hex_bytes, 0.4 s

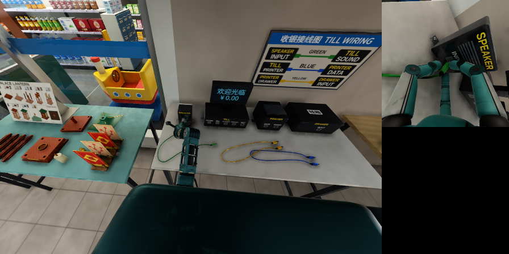R -42 627 549, 7 49 87, 88 -44 17, 21, tips 0 -19 153, 16 9 153, -16 9 152. Base. Head -85 50. Camera 1488, 0 76 64, 100 0 0

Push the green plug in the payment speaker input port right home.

7FD7F17FC81081A7FCFFF8008497F47C67DB7FB8307E37F9800800800800800
